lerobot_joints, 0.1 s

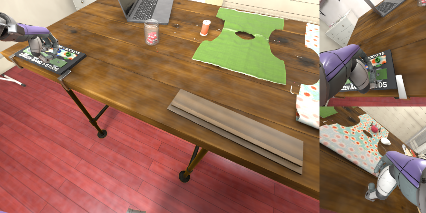R joints 145 128 -94 120 -104 72 -167, 297 -550 81, 0 -1 -100, 93 -36 0, 19, tips 17 23 106, 17 71 108, 6 43 74, -10 40 66. L joints 138 85 -112 97 75 -48 25, 535 465 35, 3 0 -100, -99 -11 -3, 4, tips 17 -33 106, 18 -60 109, 6 -44 66, -10 -42 59. Torso joints 339. Base. Head 11 55. Camera 182 14 358, 56 11 -82, 20 -98 0
{"right_j1.pos": 144.6, "right_j2.pos": 127.6, "right_j3.pos": -94.1, "right_j4.pos": 119.7, "right_j5.pos": -103.5, "right_j6.pos": 72.1, "right_j7.pos": -167.2, "right_grip.pos": 20, "right_thumb_x.pos": 16.6, "right_thumb_y.pos": 22.9, "right_thumb_z.pos": 106.3, "right_index_x.pos": 16.7, "right_index_y.pos": 71.1, "right_index_z.pos": 107.8, "right_middle_x.pos": 6.0, "right_middle_y.pos": 43.3, "right_middle_z.pos": 74.4, "right_ring_x.pos": -10.0, "right_ring_y.pos": 40.1, "right_ring_z.pos": 66.0, "left_j1.pos": 138.2, "left_j2.pos": 84.7, "left_j3.pos": -111.6, "left_j4.pos": 97.2, "left_j5.pos": 75.3, "left_j6.pos": -47.8, "left_j7.pos": 25.0, "left_grip.pos": 4, "left_thumb_x.pos": 17.0, "left_thumb_y.pos": -32.8, "left_thumb_z.pos": 106.5, "left_index_x.pos": 18.0, "left_index_y.pos": -59.8, "left_index_z.pos": 108.5, "left_middle_x.pos": 6.0, "left_middle_y.pos": -43.8, "left_middle_z.pos": 66.2, "left_ring_x.pos": -9.8, "left_ring_y.pos": -42.0, "left_ring_z.pos": 58.9, "t1.pos": 338.8, "forward.pos": 0.0, "left.pos": 0.0, "turn_left.pos": 0.0, "pan.pos": 11.4, "tilt.pos": 55.0}

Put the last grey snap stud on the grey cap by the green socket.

{"right_j1.pos": 144.6, "right_j2.pos": 127.6, "right_j3.pos": -93.9, "right_j4.pos": 119.7, "right_j5.pos": -103.4, "right_j6.pos": 72.3, "right_j7.pos": -167.3, "right_grip.pos": 20, "right_thumb_x.pos": 16.5, "right_thumb_y.pos": 23.1, "right_thumb_z.pos": 107.0, "right_index_x.pos": 16.1, "right_index_y.pos": 71.0, "right_index_z.pos": 107.7, "right_middle_x.pos": 5.7, "right_middle_y.pos": 43.5, "right_middle_z.pos": 74.6, "right_ring_x.pos": -10.0, "right_ring_y.pos": 40.1, "right_ring_z.pos": 65.4, "left_j1.pos": 139.2, "left_j2.pos": 84.8, "left_j3.pos": -113.1, "left_j4.pos": 97.3, "left_j5.pos": 74.6, "left_j6.pos": -46.9, "left_j7.pos": 25.9, "left_grip.pos": 1, "left_thumb_x.pos": 17.0, "left_thumb_y.pos": -34.8, "left_thumb_z.pos": 105.4, "left_index_x.pos": 18.0, "left_index_y.pos": -56.8, "left_index_z.pos": 106.5, "left_middle_x.pos": 6.0, "left_middle_y.pos": -43.8, "left_middle_z.pos": 66.1, "left_ring_x.pos": -9.9, "left_ring_y.pos": -42.0, "left_ring_z.pos": 58.8, "t1.pos": 337.7, "forward.pos": 0.1, "left.pos": 0.2, "turn_left.pos": 0.0, "pan.pos": 11.4, "tilt.pos": 55.0}
